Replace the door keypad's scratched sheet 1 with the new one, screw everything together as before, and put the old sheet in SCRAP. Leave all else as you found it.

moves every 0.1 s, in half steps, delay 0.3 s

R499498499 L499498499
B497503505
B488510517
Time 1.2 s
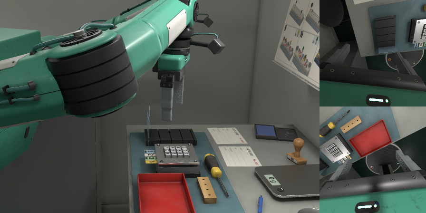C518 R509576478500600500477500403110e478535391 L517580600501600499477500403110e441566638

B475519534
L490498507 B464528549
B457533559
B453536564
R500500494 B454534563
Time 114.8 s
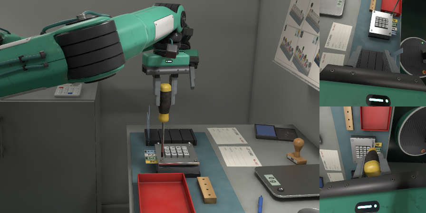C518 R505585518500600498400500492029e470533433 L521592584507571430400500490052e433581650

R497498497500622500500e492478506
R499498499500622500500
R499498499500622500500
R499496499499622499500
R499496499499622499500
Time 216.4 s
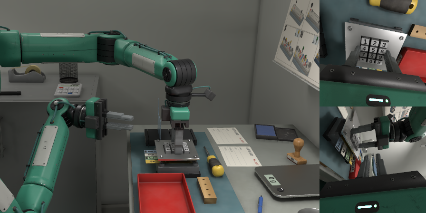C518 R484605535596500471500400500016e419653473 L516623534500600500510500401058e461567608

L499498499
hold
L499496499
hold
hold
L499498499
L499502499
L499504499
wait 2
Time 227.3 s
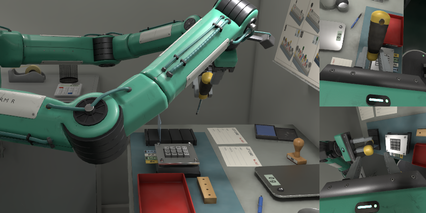C518 R535561514493571570507571429055e474567426 L533584538507571430401500490026e454572624

R493530554494500500500
R492540564492500500500
R492548564
R491546553
R492540537
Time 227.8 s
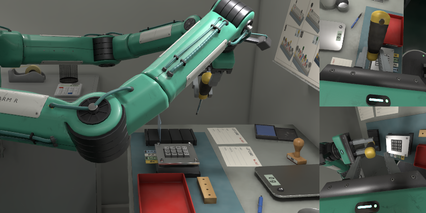C518 R534564520494573569507569428055e475568430 L533584538507571430401500490026e454572624

R494530527
R496516516
hold
hold
hold
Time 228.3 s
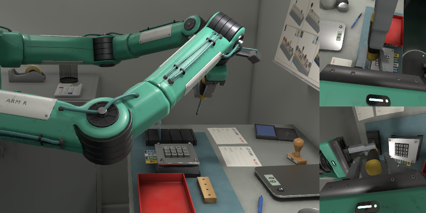C518 R533576533493574566507567426055e476573437 L533584538507571430401500490026e454572624

hold
R497498500500500500460
R497498500500500500460
R496498499500500500460
R497496500500500500490
R497496500500500500490
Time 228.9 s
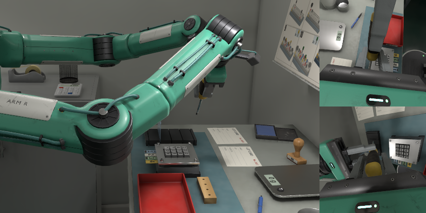C518 R533577534493574566507567426029e476574437 L533584538507571430401500490026e454572624

R497496500500498500490
hold
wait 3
L499500499500502500526
hold
hold
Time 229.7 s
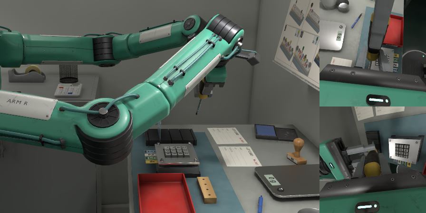C518 R533577534493575566507566426029e476573438 L533584538507571430401500490026e454572624

hold
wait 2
L497492506
L496480518
L491470541
L485466568
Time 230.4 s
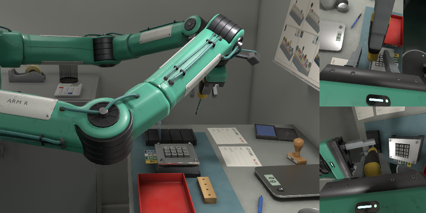C518 R533577534493575566508567426029e476573438 L533584538507571430400500490052e454572624

R496498502497498497500 L479482588
R493496504491490492500 L474508597e460510559
R490496510484478485500 L471530600e456518560
R489494514477466478500 L468538600e453524558
R485492519468454472500 L470538595e455524551
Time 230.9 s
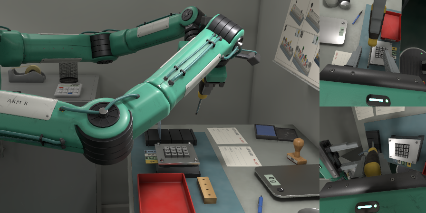C518 R533577534493575566508566425029e476573438 L530579551507571430400500490052e449571631

R482492522461442466500 L471538588e457518545
R481490526460432464500 L476530574
R481490526460424467500 L481522554
R481492526463420473500e488442585 L488512530
R482496524468420478500
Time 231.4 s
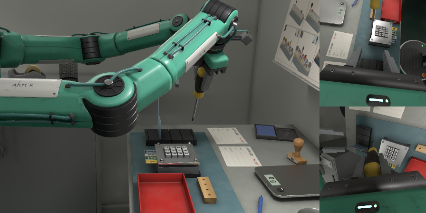C518 R530576539492592539553537424029e477559454 L523589579507571430400500490052e434577649

R485502522474426484500
R486516517478438488500 L498498496
R490528513484456493500
R494534506493478496500
R497528500497492497500
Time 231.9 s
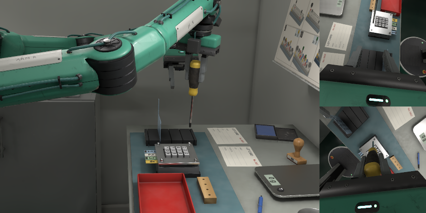C518 R526575546497600508594505466029e475549470 L521592585507571430400500490052e432578651

hold
hold
hold
hold
R497498497
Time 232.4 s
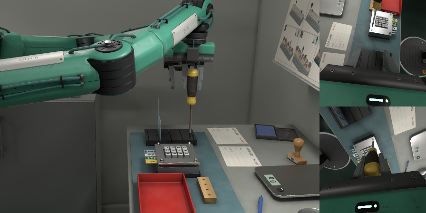C518 R525582548500600500599499486029e475552473 L521592585507571430400500490052e432578651

hold
L498498496
hold
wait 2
R497498497501454501500
R497498497501408501500e499494504
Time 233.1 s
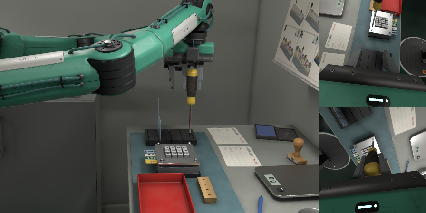C518 R525582548500600500599499486029e475552473 L521592584507571430400500490052e432578651

R497498497500386500500
R497496497500386500500
R497498497500386500500
R499498499501386501500
R497498497501386501500e499494504
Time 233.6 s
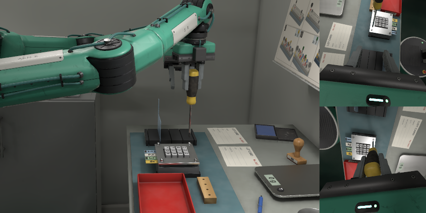C518 R525582548500600500583500556029e475551473 L521592584507571430400500490052e432578651

R497496497500386500500
R498496496500386500500
R497498497501384501500
R499498499501384501500
R497498497500392500500e499498507
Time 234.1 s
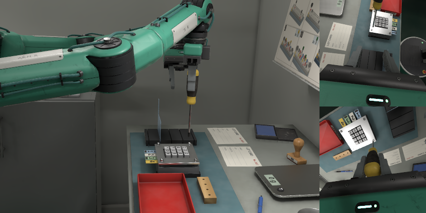C518 R525582548500600499494501600029e474550473 L521592584507571430400500490052e432578651

R497498497500432500500
hold
R497496497501496501500
hold
hold
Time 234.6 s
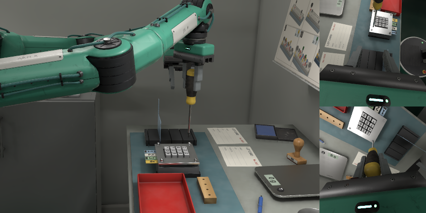C518 R525582548500600500430500571029e474550473 L521592585507571430400500490052e432578651

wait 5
R500514500500500497500
R504528501
R503530500
R500518497501508499500
R497506497500548497500
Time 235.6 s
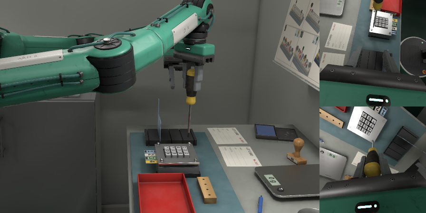C518 R525584548501600500429501571029e475552473 L521592584507571430400500490052e432578651

R497504497499592499500e497502509
R499504499500618500500
R500504497500624500500
R497504497500624500500e500504511
R497504497499622499500
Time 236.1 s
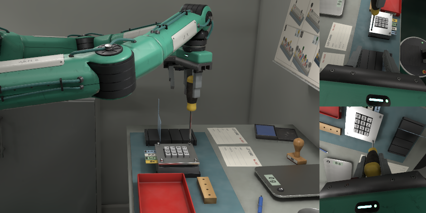C518 R526587548502600499456501590029e475553473 L521592584507571430400500490052e432578651

R497504497499622499500
R497504497500624500500e499506507
R497504497500624500500
R497504497500622500500
R497504497499622499500
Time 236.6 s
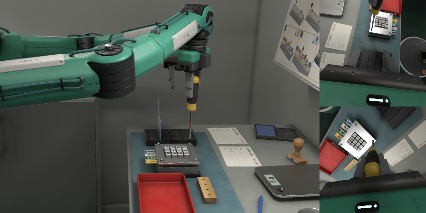C518 R526587548500600499560501580029e475554473 L521592584507571430400500490052e432578651

R497504497500624500500e500506506
R497504497500624500500
R499504499500624500500
R497504500500624500500e500502506
R497504500500624500500
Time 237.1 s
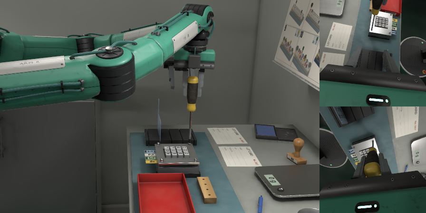C518 R526587548499600500596500472029e475555473 L521592585507571430400500490052e432578651

R497504497500622500500
R497504497500622500500
R497504497500624500500e500508503
R499504499500624500500
R499504499500622500500
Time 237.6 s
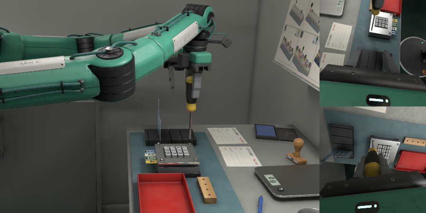C518 R526587548500600500518501402029e475556473 L521592584507571430400500490052e432578651

R499502499500616500500
R497502497501574499500e501504501
R497502497501530499500
hold
hold
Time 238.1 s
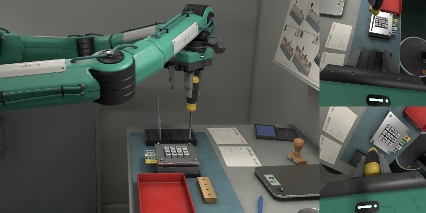C518 R526588548500600501429500430029e475557473 L521592584507571430400500490052e432578651

R499494499500500500500
R499486499500492500500
R497484497500452500500
R496490496501406501500
R497496497501384501500e497494506
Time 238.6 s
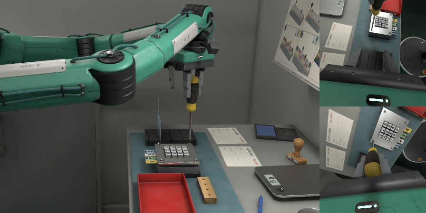C518 R526587548500600501421501439029e475556473 L521592584507571430400500490052e432578651

R497498497501380501500
R497498497500378500500
R497498497500378500500
R497496497500378500500e497490509
R497496497500378500500
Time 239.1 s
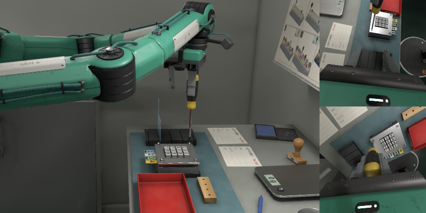C518 R526586548499600501485501401029e475555473 L521592584507571430400500490052e432578651

R497496497500378500500
R497498497500378503500
R499498499500378503500e495494509
R499498499500378500500
R497498497501378499500
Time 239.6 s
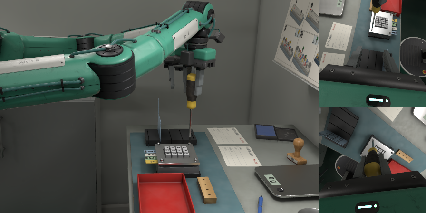C518 R526586548499600499587500452029e475554474 L521592584507571430400500490052e432578651

R498498496501378501500
R498498496501378501500e499496501
R497498497500378500500
R497496497500380500500
R497496500501378501500
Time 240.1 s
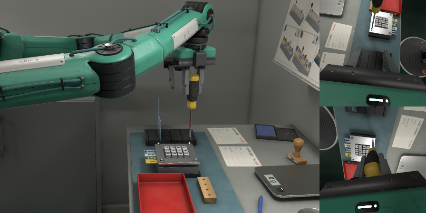C518 R526586548500600499583501556029e475553474 L521592584507571430400500490052e432578651

R499498499501378501500e499498501
R499498499500378500500
R497496497500378500500
R496498499501386501500
R497506497501428501500
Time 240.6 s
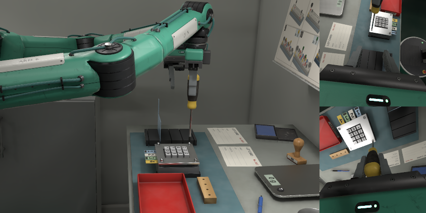C518 R526586548501600499498501600029e475553473 L521592584507571430400500490052e432578651

R497514497500472500500
R498512496e500502503
hold
hold
R499502499500500500500
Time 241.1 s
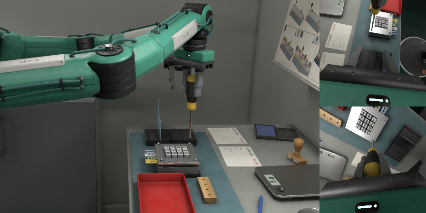C518 R526587548501600500429501571029e475554472 L521592584507571430400500490052e432578651

hold
R499502499500508500500
R497502497501550499500
R498502496501594499500
R498502496500618500500e497502506
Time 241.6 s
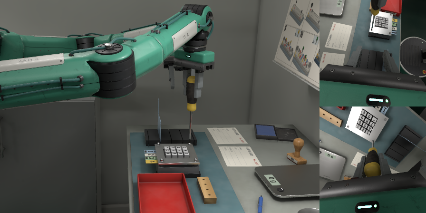C518 R526588548501600500429501571029e475553472 L521592584507571430400500490052e432578651

R499502499500624500500
R499502499499624499500
R497502497499624499500
R497502497499624499500e499504510
R497502497499624499500
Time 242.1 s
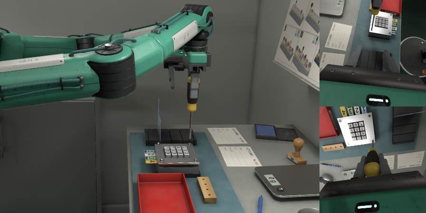C518 R526588548501600499510501600029e475554473 L521592584507571430400500490052e432578651

R497502497499624499500
R497502497499622499500e497502506
R497502497500622500500
R497502497500624500500
R499502499499624499500
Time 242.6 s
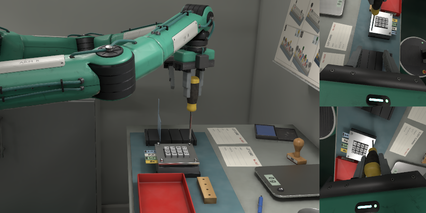C518 R526588548500600499589500546029e475555473 L521592584507571430400500490052e432577651

R499502499499624499500e497506506
R497502497499624499500
R497502497500624500500
R497502497500624500500e500502503
R499502499500624500500
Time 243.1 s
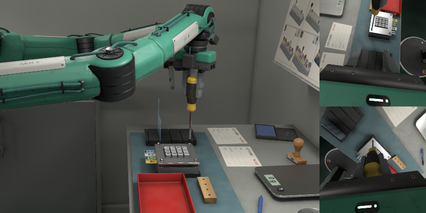C518 R526588548499600499581500442029e475555474 L521592584507571430400500490052e432578651

R499502499499622499500
R499502499499622499500
R497502497499624499500
R497500497500616497500e502502504
R497492497501574499500
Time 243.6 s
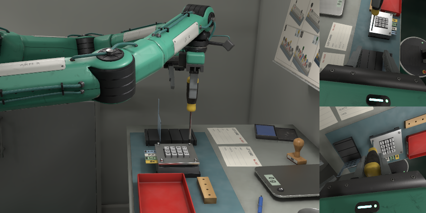C518 R526588548499600501474500403029e475557474 L521592584507571430400500490052e432578651

R497484497500522500500
R497484497500458500500
R496492499500406500500
R497496497501382501500
R497498497501380501500e499496510
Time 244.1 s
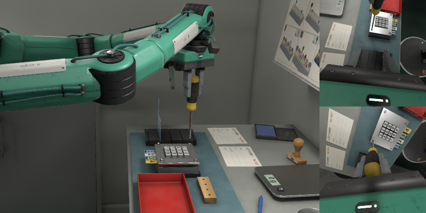C518 R526586548500600501424500435029e475556473 L521592584507571430400500490052e432578651

R497498497500378500500
R497498497500378500500
R497496497500378500500e499490510
R499496499501378501500
R498496496501378501500
